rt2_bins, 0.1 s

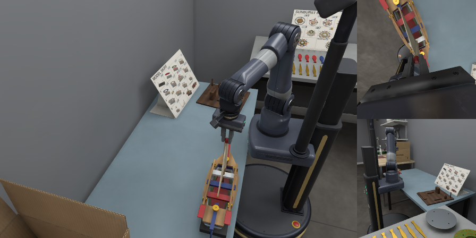R 270 375 1084, 0 -2 -100, 98 -20 0, 15. Base. Camera 234 1110 1788, 23 -74 -64, -97 -26 -4

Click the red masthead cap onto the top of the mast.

0 128 127 127 132 127 128 254 128 128 128
